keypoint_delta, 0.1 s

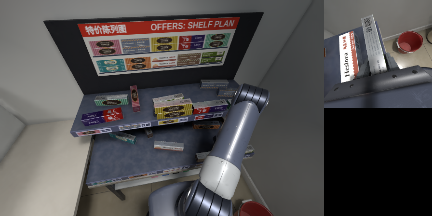R 460 816 391, 63 77 11, 17 0 -99, 46. Base. Head -10 46. Camera 840, 0 72 70, 100 0 0

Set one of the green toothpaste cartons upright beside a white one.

R501499500497502509500502490
